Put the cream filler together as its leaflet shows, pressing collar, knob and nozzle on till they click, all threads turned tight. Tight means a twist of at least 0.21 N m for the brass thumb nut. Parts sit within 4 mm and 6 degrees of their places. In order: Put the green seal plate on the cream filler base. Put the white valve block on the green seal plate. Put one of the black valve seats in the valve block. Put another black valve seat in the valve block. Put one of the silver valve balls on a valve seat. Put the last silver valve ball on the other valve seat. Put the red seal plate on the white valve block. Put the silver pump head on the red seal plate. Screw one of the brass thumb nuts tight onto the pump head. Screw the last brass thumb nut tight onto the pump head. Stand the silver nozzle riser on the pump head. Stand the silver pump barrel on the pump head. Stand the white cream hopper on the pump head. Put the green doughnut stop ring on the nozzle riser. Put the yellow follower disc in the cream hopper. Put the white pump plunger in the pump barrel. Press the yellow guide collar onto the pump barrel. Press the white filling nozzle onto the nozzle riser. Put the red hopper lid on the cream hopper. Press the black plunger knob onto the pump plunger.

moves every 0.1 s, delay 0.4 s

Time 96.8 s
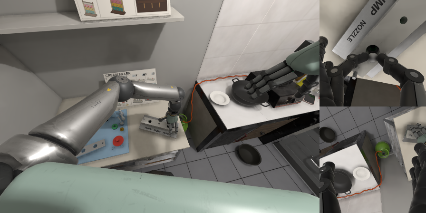C553 R586564312499600500400499510126t500425645i523574647m500574647r477574647e613492241 L509680342492600497462500593013t500516644i523422645m500486646r477422645e454573323

hold
hold
hold
hold
L498502498
L498504498
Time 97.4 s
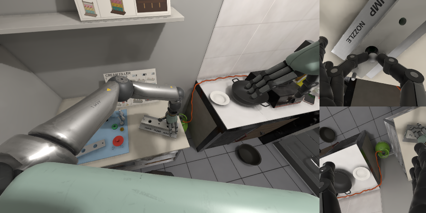C553 R586564312499600500400499510126t500425645i523574647m500574647r477574647e613492241 L509680342492600497462500593013t500516644i523422645m500486646r477422645e454573323

L499504498
L500504498
L499505498
L499503499500500500500
L499499499
hold
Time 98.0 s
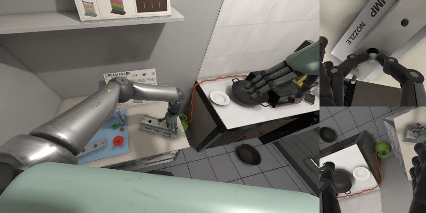C553 R586564312499600500400499510126t500425645i523574647m500574647r477574647e613492241 L509682342492600497462500593013t500516644i523422645m500486646r477422645e454574323

hold
hold
hold
hold
Lt500495499m500509497
